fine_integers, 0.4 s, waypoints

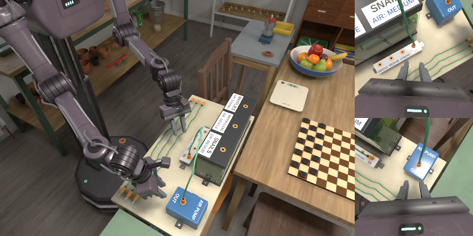R 583 -260 118, 34 24 -91, 59 -81 1, 28. L 512 -13 115, 32 -22 -92, -56 -83 0, 28. Base. Camera 807 -545 835, -34 60 -73, 87 49 -1
58341,-25958,11766,-28068,-9241,-6093,2767,51212,-1259,11508,28397,-8791,5733,2778,0,0,0

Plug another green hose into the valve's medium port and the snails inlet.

53365,-27618,9184,-27758,-12632,-2872,2266,48321,6258,9095,28431,-11843,2132,2278,0,4,-2
